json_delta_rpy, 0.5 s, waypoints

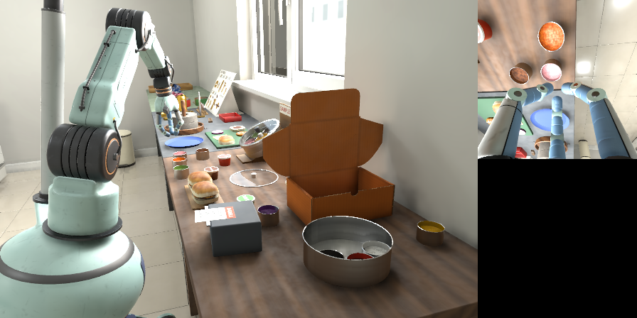R 335 505 127, 11 8 -99, -63 78 -1, 16, tips 0 -16 146, 14 8 146, -14 8 147. Base. Camera -127 -826 444, 47 83 -30, 86 -51 -5

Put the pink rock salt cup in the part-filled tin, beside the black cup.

{"arm": {"position": {"x": 5.2, "y": 24.2, "z": -50.4}, "rotation": {"roll": 0.5, "pitch": -0.3, "yaw": 0.1}, "thumb": {"thumb_x": 0.0, "thumb_y": -0.1, "thumb_z": 0.0}, "index": {"index_x": 0.1, "index_y": 0.2, "index_z": 0.0}, "middle": {"middle_x": 0.8, "middle_y": 0.1, "middle_z": -0.1}}, "base": {"forward": -0.4, "left": 0.0, "turn_left": 0.0}}
